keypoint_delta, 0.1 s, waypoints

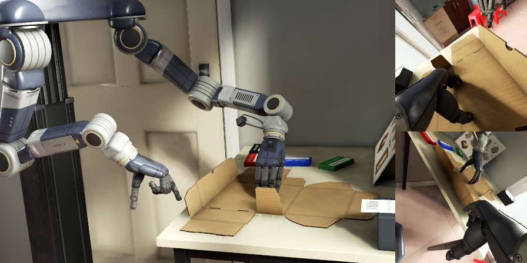R -139 455 1294, 4 100 1, 97 -5 22, 72, tips 15 -12 123, 15 105 124, 6 44 74, -10 40 66, -22 39 59. L 148 482 1405, -9 100 2, 28 1 96, 76, tips 15 -1 124, 21 -91 126, 3 -91 123, -12 -93 122, -27 -92 108. Base. Camera 498, -2 21 98, 100 7 0

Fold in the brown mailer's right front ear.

R505514499489497495497502502t501499500i500500500m500500500r500500501l500500500 L500510501496500499497502508t501497501i500500500m501500501r500500500l500499500 B500500500
